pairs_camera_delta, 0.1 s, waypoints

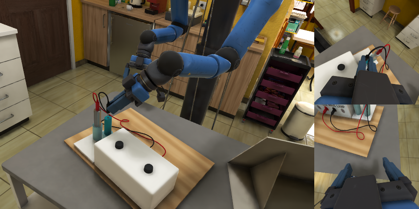R -98 -92 999, -25 96 -9, -96 -24 11, 94. L -138 8 688, -79 56 23, -17 -57 80, 10. Base. Camera 595, 15 -82 -55

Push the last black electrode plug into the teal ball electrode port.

R: rotation rx=+0.2 ry=+0.0 rz=+0.1 | L: position x=-1 y=+6 z=+6 rotation rx=-0.2 ry=+0.2 rz=-0.4 grip=-10 | base forward=+0 left=+0 turn_left=+0.0
